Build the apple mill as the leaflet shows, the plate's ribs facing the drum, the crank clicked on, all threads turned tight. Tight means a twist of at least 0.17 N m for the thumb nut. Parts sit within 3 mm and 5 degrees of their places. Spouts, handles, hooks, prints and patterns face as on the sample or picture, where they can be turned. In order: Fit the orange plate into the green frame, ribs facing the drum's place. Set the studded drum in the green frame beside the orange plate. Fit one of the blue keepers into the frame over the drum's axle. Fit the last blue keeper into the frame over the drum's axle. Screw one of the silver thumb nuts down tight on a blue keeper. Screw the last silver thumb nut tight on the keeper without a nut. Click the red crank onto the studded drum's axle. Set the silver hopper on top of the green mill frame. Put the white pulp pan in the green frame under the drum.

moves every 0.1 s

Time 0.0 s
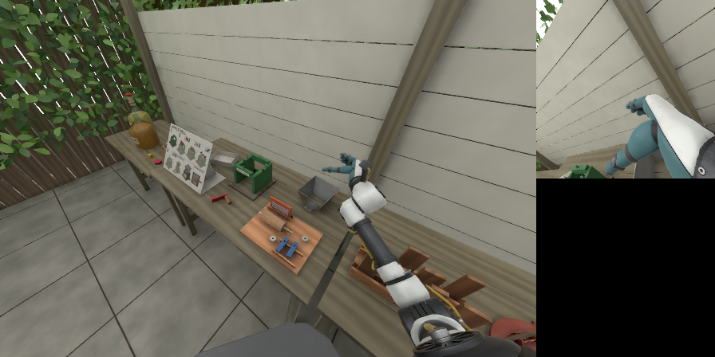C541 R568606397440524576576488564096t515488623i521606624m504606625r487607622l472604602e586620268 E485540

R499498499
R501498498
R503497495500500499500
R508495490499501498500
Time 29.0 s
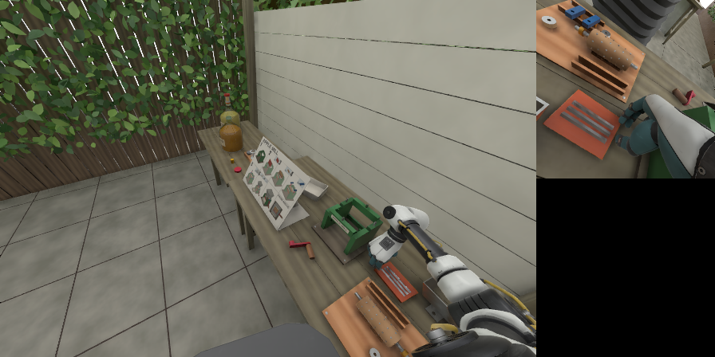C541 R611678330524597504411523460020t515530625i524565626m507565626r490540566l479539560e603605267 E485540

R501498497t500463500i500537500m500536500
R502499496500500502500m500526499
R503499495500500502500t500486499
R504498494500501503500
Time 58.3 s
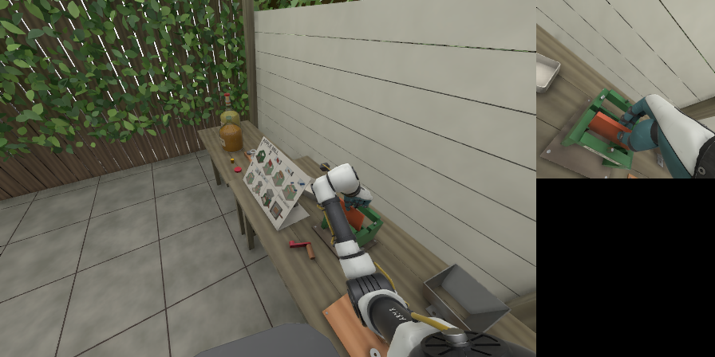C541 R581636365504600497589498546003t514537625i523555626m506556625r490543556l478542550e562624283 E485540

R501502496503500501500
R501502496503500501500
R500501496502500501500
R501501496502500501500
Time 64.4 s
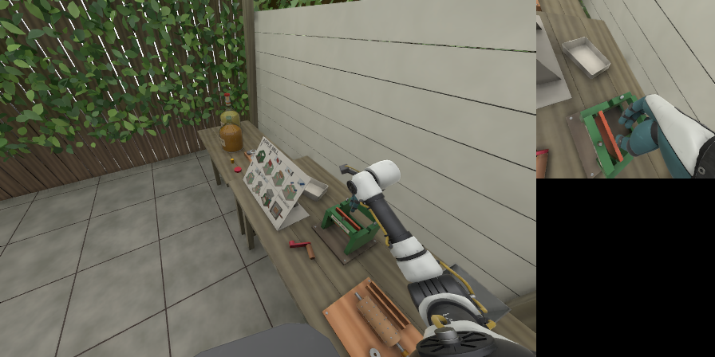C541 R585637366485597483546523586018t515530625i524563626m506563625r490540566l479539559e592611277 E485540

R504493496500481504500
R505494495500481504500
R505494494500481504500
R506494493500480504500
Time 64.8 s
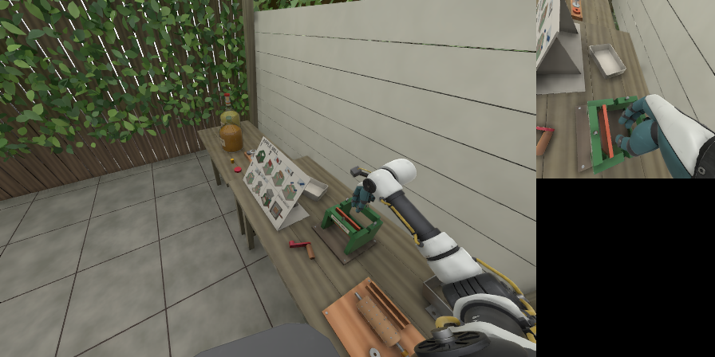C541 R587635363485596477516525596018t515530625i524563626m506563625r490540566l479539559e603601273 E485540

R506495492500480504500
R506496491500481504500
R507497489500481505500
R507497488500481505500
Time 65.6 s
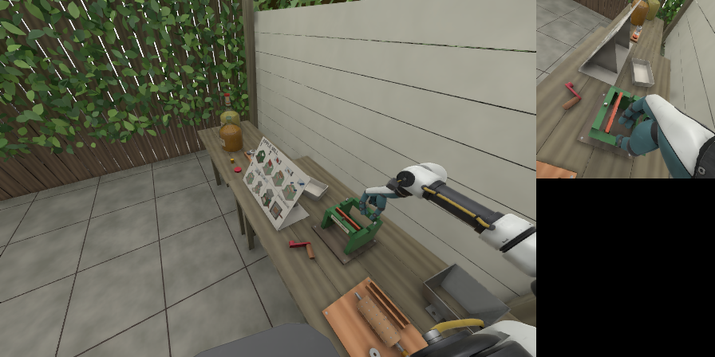C541 R594634354488595471459522588018t515530625i524563626m506563625r490540566l479539559e619574268 E485540

R508502483501480504500
R508503482501480504500
R508504480502480504500
R508506479502481504500
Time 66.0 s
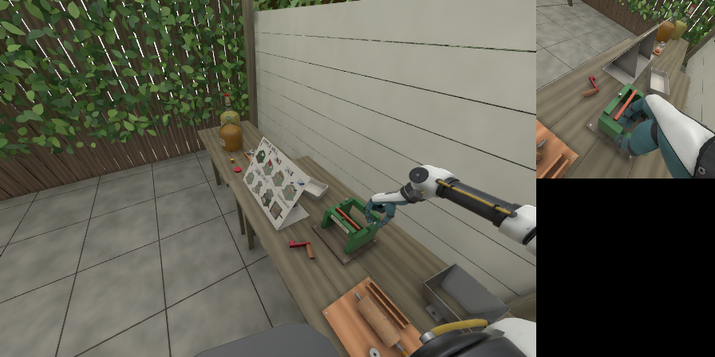C541 R598636347492595470435517574018t515530625i524563626m506563625r490540566l479539559e620564268 E485540

R508507479502481504500
R508509477502480504500
R508511476503480503500
R508512476503480503500
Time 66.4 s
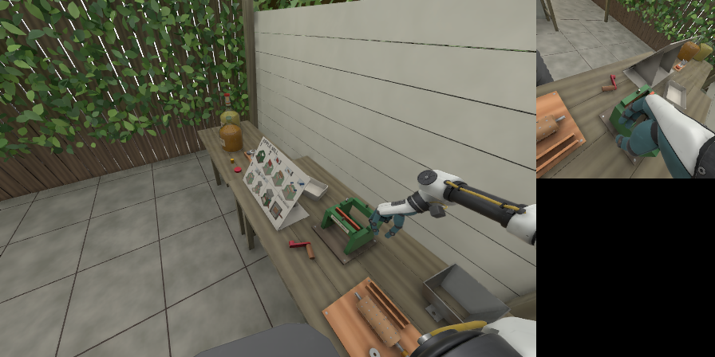C541 R602641338495596472416511553018t515530625i524563626m506563625r490540566l479539559e620561268 E485540

R507514475503480503500
R506516475503481503500
R506517474503481502500
R506518475503481502500
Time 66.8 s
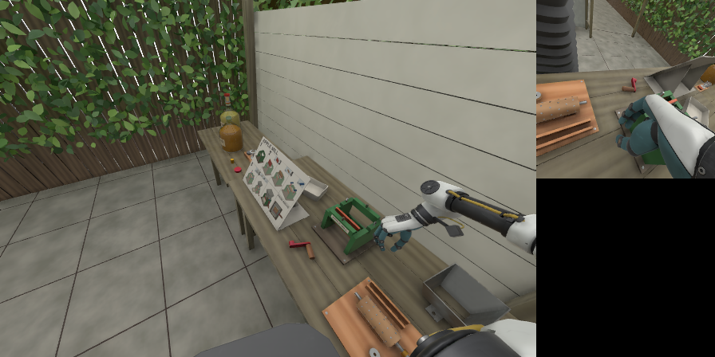C541 R605649328498597475404505528018t515530625i524563626m506563625r490540566l479539559e620564267 E485540

R505517477503483502500
R503515481503486501500
R502509486502491500500
R501505491501494500500
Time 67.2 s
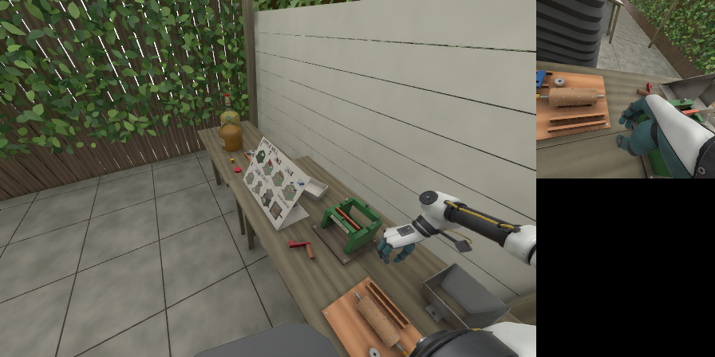C541 R607655322501598479401503511018t515530625i524563626m506563625r490540566l479539559e620568265 E485540

R500501495
hold
R499498499500500500500
hold
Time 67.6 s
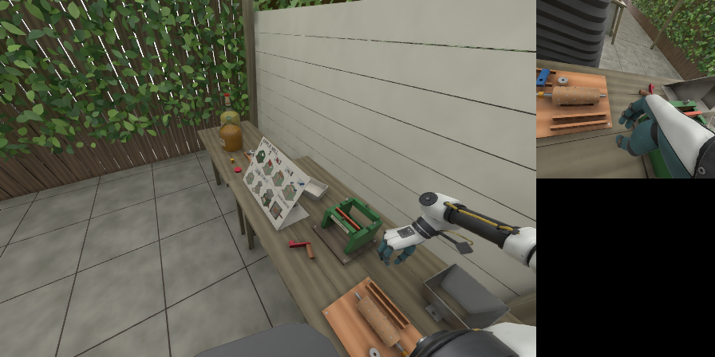C541 R607656321501598479400503509018t515530625i524563626m506563625r490540566l479539559e621569265 E485540

hold
B501501498
B505505491
B511510481
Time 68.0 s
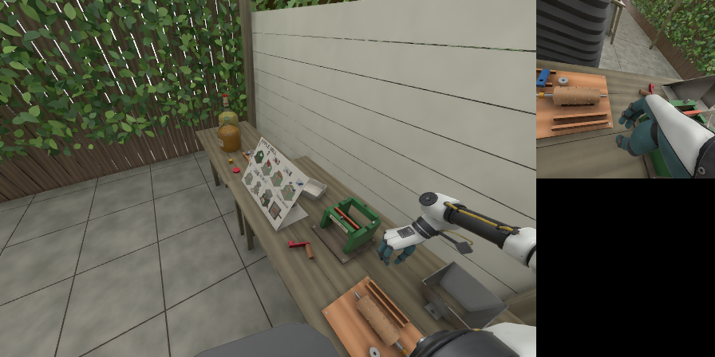C541 R607656321500598479400502509018t515530625i524563626m506563625r490540566l479539559e620569265 E485540

B518515471
B524520462
B529525453
B533529445
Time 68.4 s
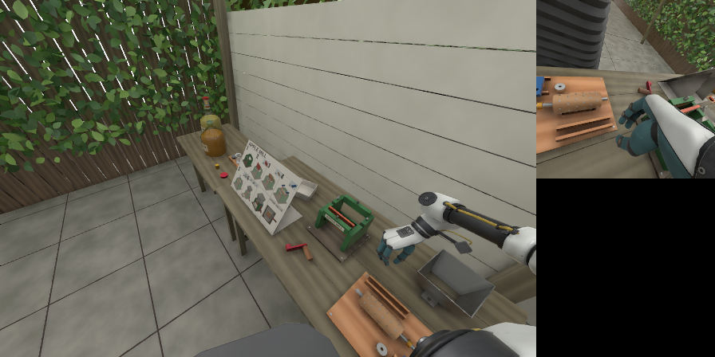C541 R607656322501598479400503509018t515530625i524563626m506563625r490540566l479539559e621569266 E485540

B537532438
B542535432
B544536428
B547538423
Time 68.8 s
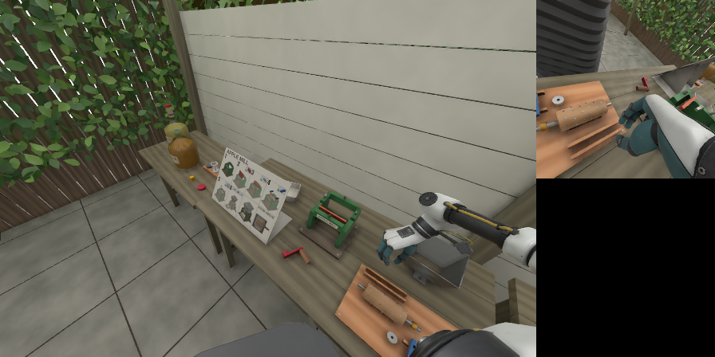C541 R607656322501598479400503509018t515530625i524563626m506563625r490540566l479539559e620569265 E485540

B549539421
B550540420
B551540419
B549539421
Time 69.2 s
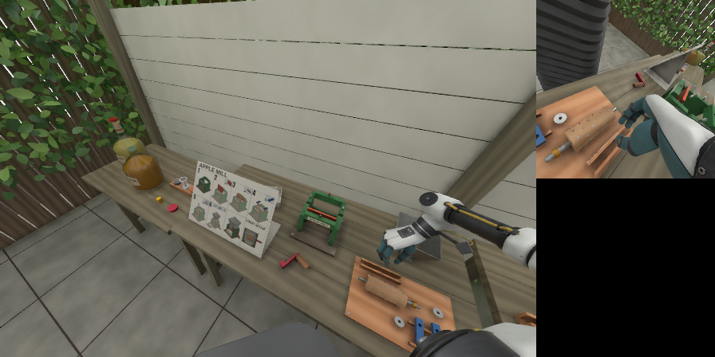C541 R608656322501598479400503509018t515530625i524563626m506563625r490540566l479539559e621569265 E485540

B547538423
B544536428
B541534432
B537531439
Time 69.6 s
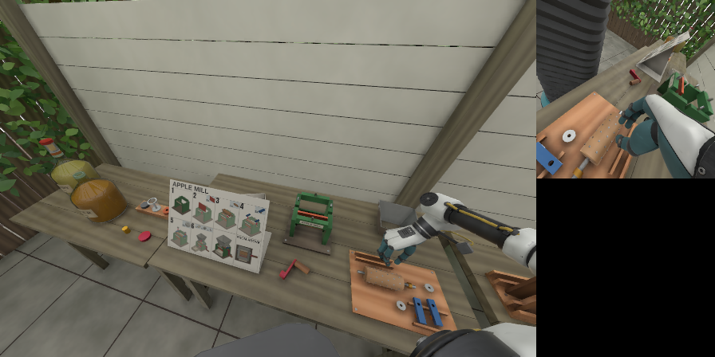C541 R608656321501598479400503509018t515530625i524563626m506563625r490540566l479539559e623569266 E485540

B533528446
B528524454
B522519462
B517514472
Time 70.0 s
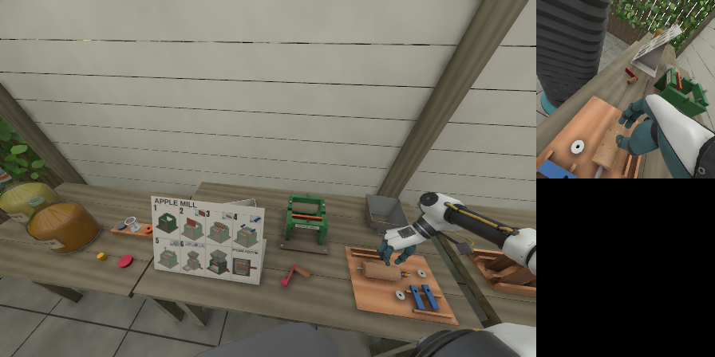C541 R608656321501598479400503509018t515530625i524563626m506563625r490540566l479539559e622569265 E485540

B511510482
B504505492
hold
hold
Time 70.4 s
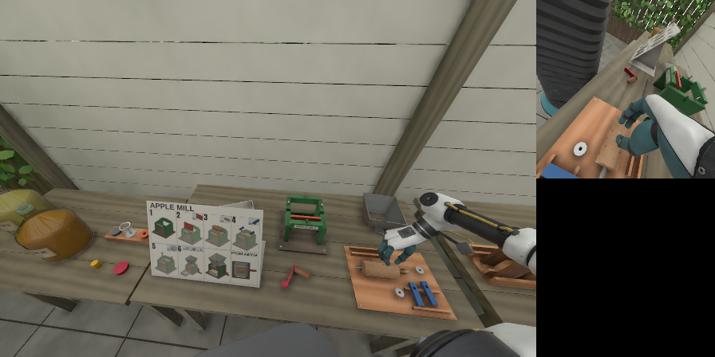C541 R608656321501598479400503509018t515530625i524563626m506563625r490540566l479539559e621569264 E485540

hold
hold
hold
E495502
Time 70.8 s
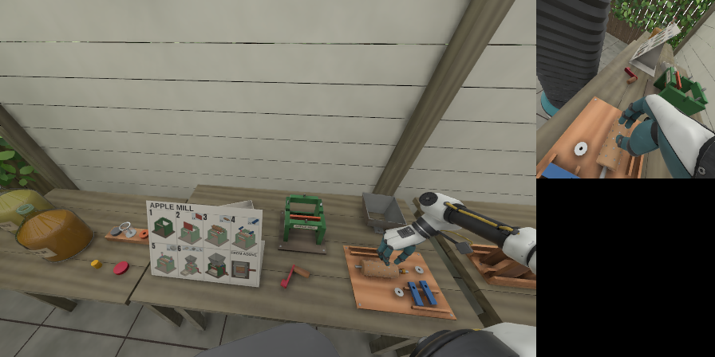C541 R607656321501598479400503509018t515530625i524563626m506563625r490540566l479539559e620569265 E485540

E473509
E441519
E410529
E392535
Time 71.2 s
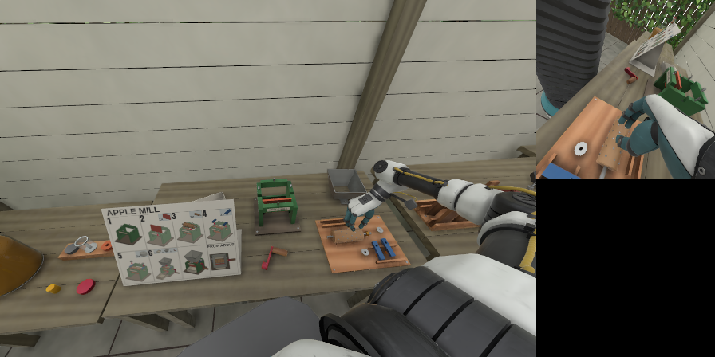C545 R579654346506598480401503483018t515530625i524563626m506563625r490540566l479539559e607567295 E470544

E394535
E415528
E449517
hold
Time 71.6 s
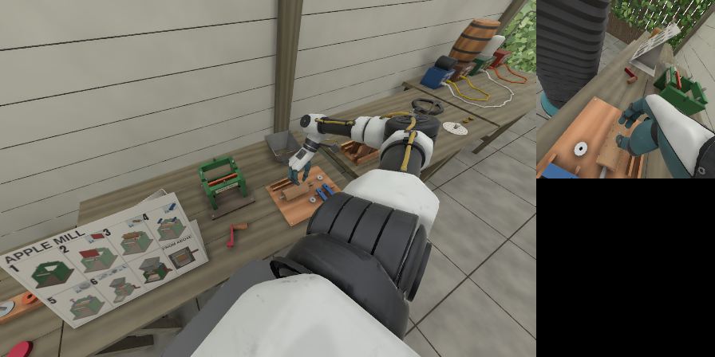C552 R534651367512598483413503451018t515530625i524563626m506563625r490540566l479539559e577564328 E451551

hold
hold
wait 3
Ri500501500
Rt500489502i501515501m500507501r500500503
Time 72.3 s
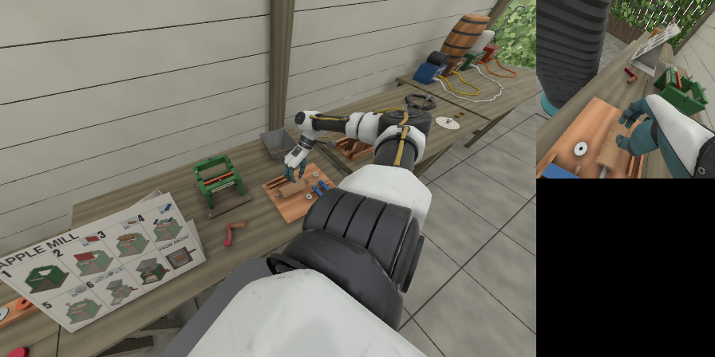C552 R532651368513598483414503449019t515530625i524564626m506563625r490540566l479539559e576564329 E450551

Rt499467501i501538497m500528501r499504521l501498507
Rt499449492i500553488m499546495r496531545l498511534
Rt499448482i497546484m498554485r494570542l493550544
Rt499465482i496527487r496584516l490585516
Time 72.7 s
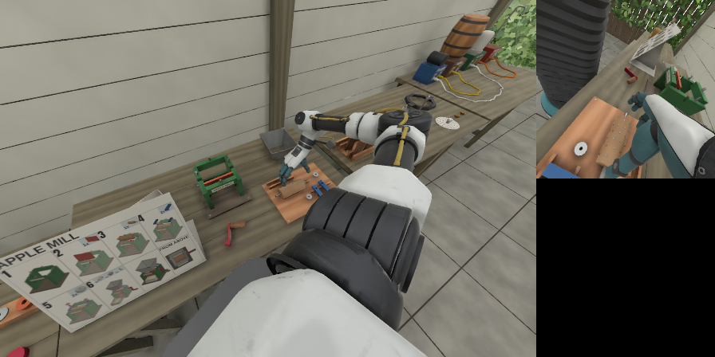C552 R532651368513598483414503449096t514475616i523620614m505616618r485587616l474565604e576564329 E450551

Rt501482488i497515490r501560494l490572493
Rm499509494r503526490l496540478
Rt502497497m500505496r502509495l500511489
Rt501499498l502504495
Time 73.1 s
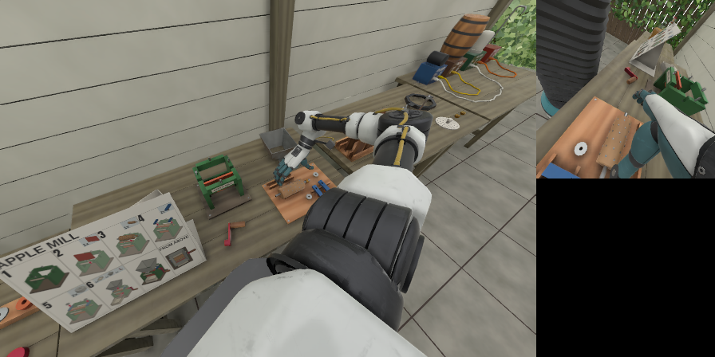C552 R532651368513598483414503449096t515464608i521630607m504629609r487629606l468624585e576564329 E450551

Rt500505504i500495505m500496504r500496504l503497503
R499500499t500505504m500495504
R497502501t500504504i500495504m500496504l501498503
R496504503501501501500t500504502i500497501m500499500l500499501
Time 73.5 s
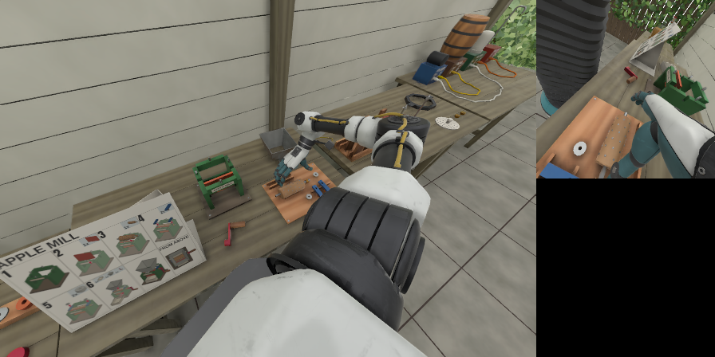C552 R531652369512598483414502450096t515468611i521624612m504625613r487625609l470622588e576567329 E450551

R495507505501501502500t500499498i500499500m500499500l500501499
R493509505501501502500t500500499i500499501m500499501l500499501
R492511505t500505503i500496503m500497502
R494510506501500501500t500512507i500492504m500495502l500499501
